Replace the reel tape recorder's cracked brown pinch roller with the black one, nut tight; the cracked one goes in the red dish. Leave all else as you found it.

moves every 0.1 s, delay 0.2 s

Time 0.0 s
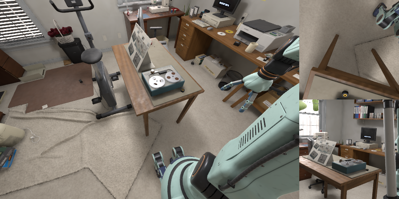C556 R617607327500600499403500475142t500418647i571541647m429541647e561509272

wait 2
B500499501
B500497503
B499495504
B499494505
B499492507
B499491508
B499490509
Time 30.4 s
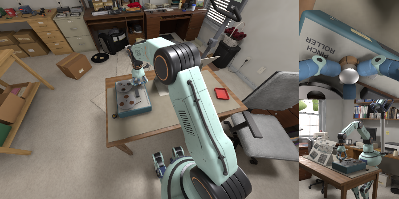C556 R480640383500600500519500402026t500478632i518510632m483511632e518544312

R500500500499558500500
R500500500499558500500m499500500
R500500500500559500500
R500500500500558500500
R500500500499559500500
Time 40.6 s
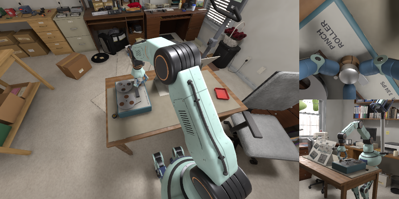C556 R480640383500600500564500423030t500477633i520511633m480512633e518544312

R500500500500499500500t500499500i499500500m505497500
R500500500500497500500t500501499i497498498m503498498
R500500500500492500500t500504497i493496495m507496495
R500501500500472500500t500506496i492495494m507496494
R500500500500452500500t500505497
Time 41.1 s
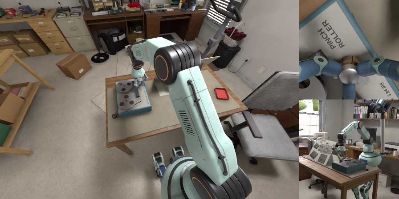C556 R480640383500600500567500426022t500481633i517509633m484509633e518544312

R500499500501443500500m507497495
R500499500501441500500t500505497i492495495m509497495
R500499500500441500500t500506496i491494494m510496494
R500500500500440500500
R500499500501441500500
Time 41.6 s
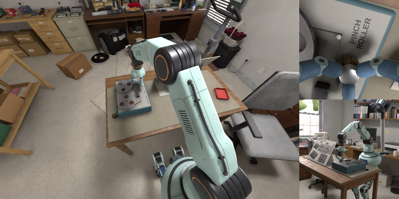C556 R480640383500600500599500510020t500482632i516509632m484508632e518544312

R500499500501441500500
R500499500500441500500
R500499500500440499500
R500499500501441500500
R500499500500440500500
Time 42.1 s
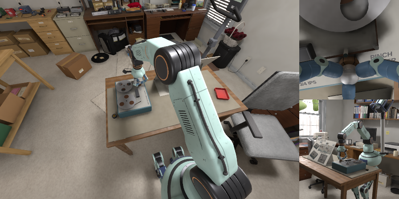C556 R480640383500600500535500594020t500482631i516509632m485508632e518544312

R500499500500441500500
R500499500501440500500
R500499500501440500500
R500499500500441499500
R500499500500441499500
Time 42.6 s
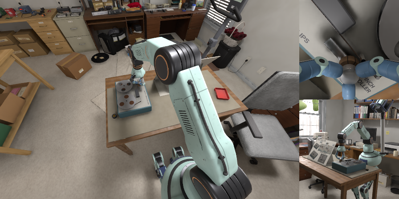C556 R480640383500600500430500572020t500482631i516509632m485508632e519544312

R500499500500440500500
R500499500501441500500t500506497i491493493
R500499500501441500500
R500499500500441500500
R500499500500441500500
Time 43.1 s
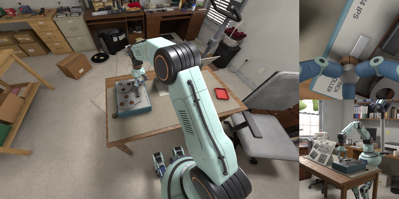C556 R480640383500600500405500469020t500482631i516509632m485508632e518544312

R500499500501440500500
R500499500501440500500
R500499500500441500500
R500499500500445500500
R500499500500465500500
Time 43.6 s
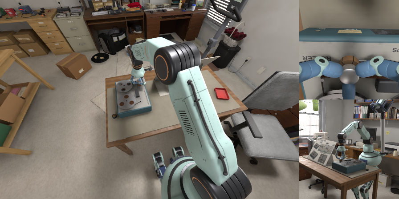C556 R480640383500600500486500401020t500482631i516509632m485508632e518544312

hold
R500499500500498500500
hold
hold
hold
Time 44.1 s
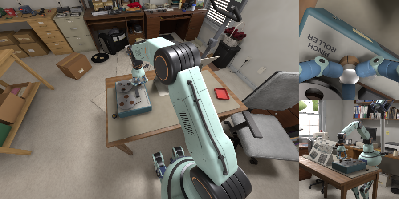C556 R480640383500600500529500404020t500482631i516509632m485508632e518544312

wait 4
R500498500t500503499i495496497m506498497
R500498500500501500500t500499500i499500500m501500500
R500498500500505500500t500498500i502501500m498501500
R500499500500513500500t500496499i503502499m497502499
R500500500500530500500
R500501500500547500500t500498500
R500501500500554500500m498501501
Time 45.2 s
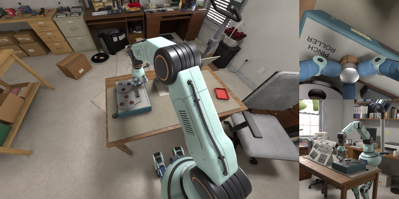C556 R480639383500600500519500402025t500480632i518510632m483510632e518544312

R500501500500556500500t500499501i501501501
R500500500499557500500
R500500500499556500500
R501500500500557500500
R500500500500556500500
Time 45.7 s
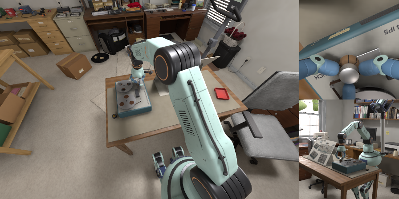C556 R480639383500600500429500430030t500477632i520511632m480511632e518544312

R500500500500557501500
R500500500499557501500
R500500500499556500500
R500500500499557500500
R500500500500557500500
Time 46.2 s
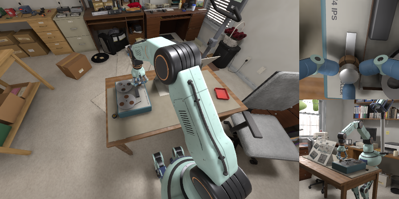C556 R480639383500600500404500528030t500477632i520511632m480511633e518544312

R500500500500552500500
R500500500500533500500
R500500500500511500500
hold
hold
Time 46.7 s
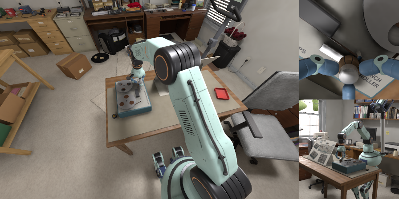C556 R480639383500600500464500593030t500477632i520511633m480511633e518544312

hold
hold
hold
R500501500
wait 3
Rt500505500i496498500m504498500
R501500501
Rt500505500i496498500m504498500
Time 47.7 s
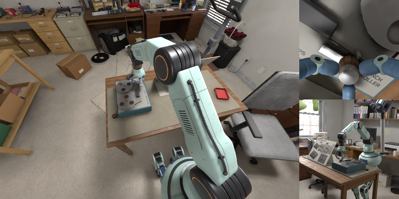C556 R480640383500600500466500594030t500477632i520511633m480511633e518544312

R500500500500499500500t500499500i496497500m504498500
R500500500500497500500i499500500m501500500
R500500500500492500500t500502498i496498497m504498497
R500501500500473500500t500506497i492495494m508495494
R500500500500453500500t500508495i489493492m511494492
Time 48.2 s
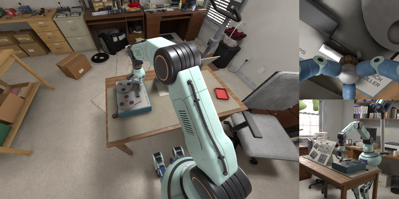C556 R480640383500600500464500593023t500480633i516510633m484509633e518544312

R500500500500445500500t500507496i490493493
R501500500501443500500m510495494
R501499500501442500500t500506497
R501499500500442500500
R501499500500443500500m510495494
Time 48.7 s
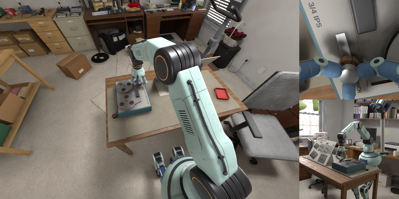C556 R480640383500600500408500538020t500482631i515510632m485508632e518544312

R501499500501444500500
R501499500501443500500
R501499500501442500500
R501499500500443500500
R501499500500443500500
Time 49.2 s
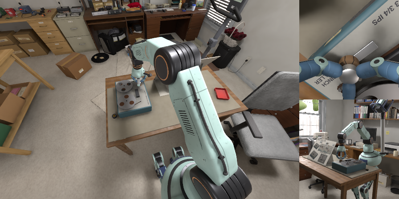C556 R480640383500600500423500436020t500482631i515510632m485508632e519544312

R501498501501443500500
R501497501501447500500
R501497501500466500500
R500499500500488500500
Rt500505497i493494495m508497495
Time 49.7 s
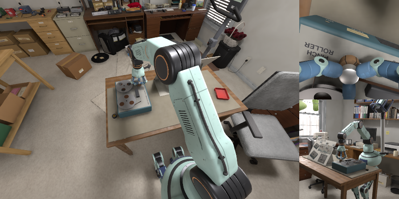C556 R480639383500600500518500402020t500482632i515510632m485508632e519544312

Rt500504497i495495496m506498496
R501498500500502500500
R502493497500508500500t500505498
R503488492500517500500i493496496
R506490486500531500500
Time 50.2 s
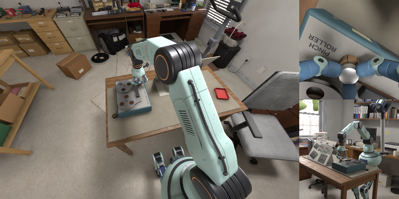C556 R480638383500600500527500404020t500481631i516509632m486509631e519544312

R508495482500543500500t500505497m506497497
R509499480499548500500t500506496i492495495m507496496
R510500479499549500500t500507496i491494494m508496495
R510500479499549500500t500507496i490494494m509495495
R509502479499549500500
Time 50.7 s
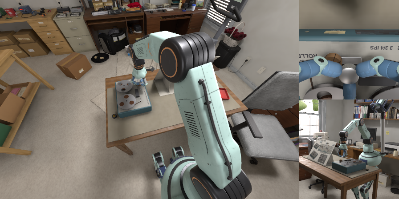C556 R484635376500600500466500406020t500481632i516509632m486509632e522535306

R509509481499546500500m508495495
R508516483500541500500
R505521489500526500500
R502521496499510500500
R500516500t500506496i492495495m507497496
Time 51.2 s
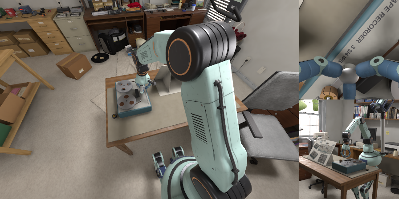C556 R489639365500600500406500466020t500481632i516509632m486508632e525529300

R500508501500500500500t500505497i494496496m505498497
R500502500
Rm505497497
hold
hold
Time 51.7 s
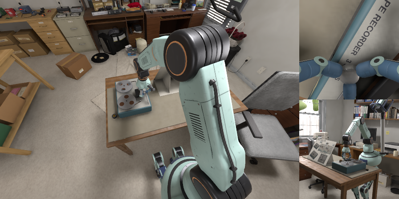C556 R489645364500600500403500475020t500482631i516509632m486509632e524531302

Rt500502499i496498498m503498499
Rt500501500i499500500m501500500
Rt500498500i502501500m498501500
R500499500500501500500t500496500i504502500m497502500
R500489501t500491500i507504500m491505500
